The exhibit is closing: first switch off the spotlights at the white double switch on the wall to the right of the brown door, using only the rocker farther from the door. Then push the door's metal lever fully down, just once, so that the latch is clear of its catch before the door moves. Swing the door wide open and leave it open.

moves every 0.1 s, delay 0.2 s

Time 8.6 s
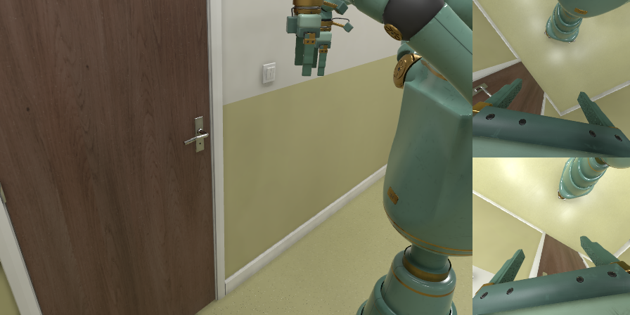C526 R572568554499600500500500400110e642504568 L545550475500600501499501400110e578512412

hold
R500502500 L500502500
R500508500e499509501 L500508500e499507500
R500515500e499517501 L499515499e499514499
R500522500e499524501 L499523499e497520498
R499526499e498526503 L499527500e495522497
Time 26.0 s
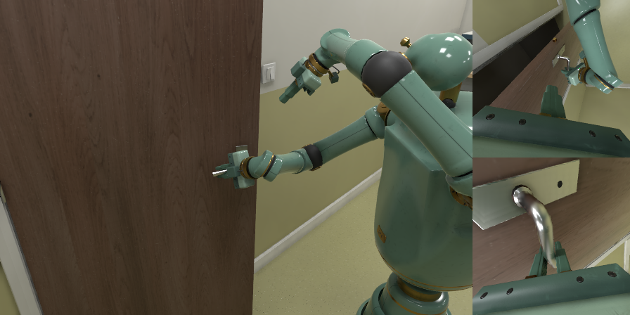C526 R489642511431542559522590461016e570639532 L539581513440577523503532405000e579542428

hold
hold
R501500499500499500516
R507495494501496502500
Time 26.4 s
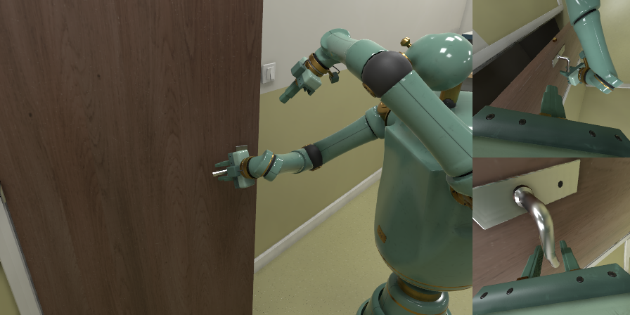C526 R489642511431542559522590461034e570639532 L539581513440577524503532405000e579542428

R516489487502493503500
R528487481503490504500
R537490477504487504500
R545498480505484504500e520512521
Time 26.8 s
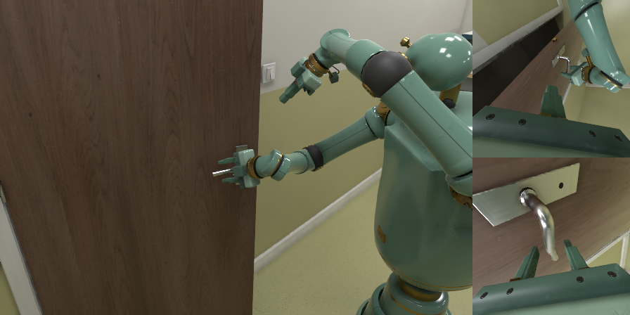C526 R495638506425538553522591466050e573642534 L539581513440577524503532405000e579542428

R550506487505483504482e524509533
R548514501504483504500
R545521514503484503468
R538524528502486502500
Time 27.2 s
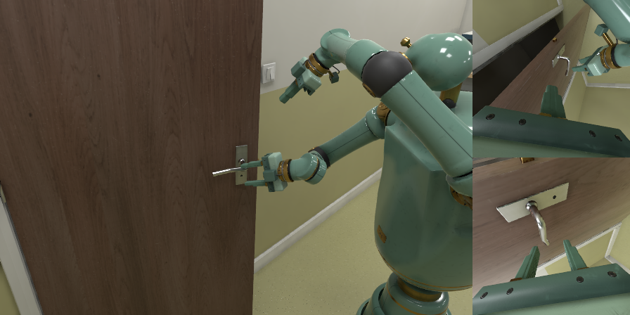C526 R515640501411530536523595478032e583645547 L539581513440577524503532405000e579542428

R531525537502487501484
R522523543501488500500
R516522547500489500500e539445556
R510521550499490500500e539444546 L500499499500499500500
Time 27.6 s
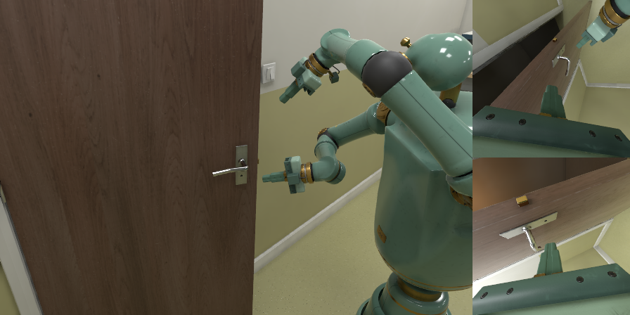C526 R528650514405527519524596485000e598632574 L539581513440577524503532405000e579542427

R505520551499491500500
R497520550499490499500 L501500500
R490520548499489499500
R480521542499488499500
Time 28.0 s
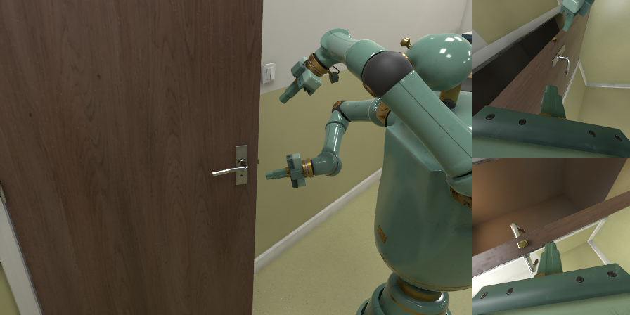C526 R530659535404526505525596487000e614611589 L539581513440577523504532405000e579542428

R470522534499486499500
R462520517500484499500
R459517501501484499500
R465510490501487499500
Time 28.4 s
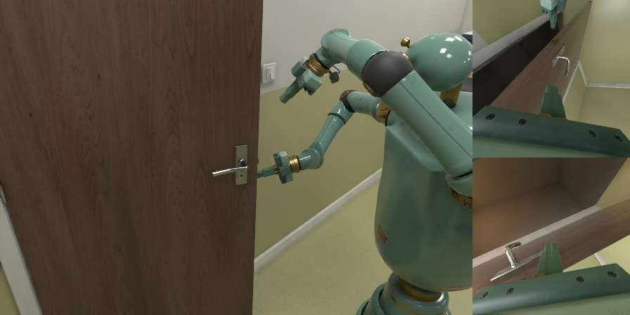C526 R518667549405527485528596492000e616608590 L539581513440577523504532405000e579542428

R474504487501491499500
R486500490500495500500
hold
hold
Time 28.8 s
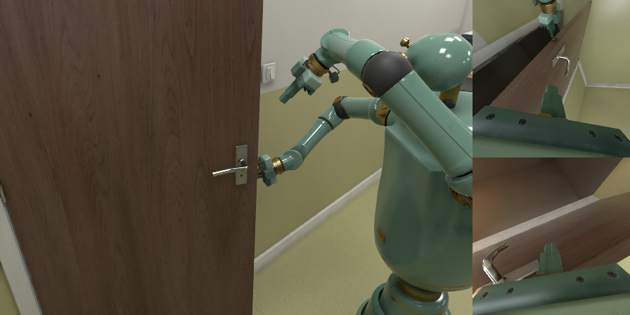C526 R507670546408528473530595497000e610613588 L539581513440577523504532405000e579542428

hold
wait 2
R499499499
hold
hold
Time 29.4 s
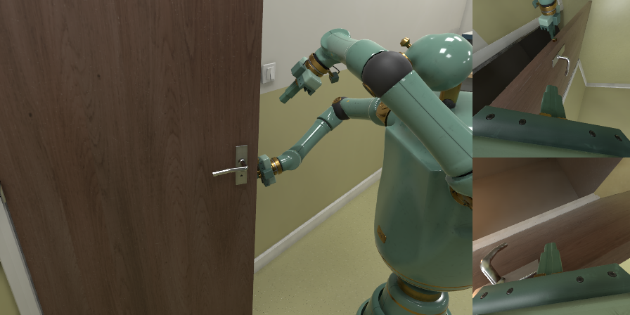C526 R507670546408528472530595497000e609613587 L539581513440577523504532405000e579542428

hold
R503500493
R506500486
R507500483
